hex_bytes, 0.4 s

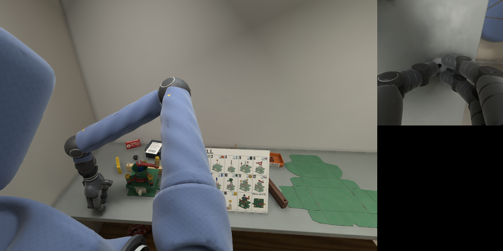R -431 774 554, 0 100 0, -7 0 -100, 2, tips 0 -14 175, 15 11 177, -15 10 178. Base. Camera 798, 0 51 86, 100 1 0

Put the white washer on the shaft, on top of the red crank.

8048007C2800800800FFF80092773680070F775800710776800800800
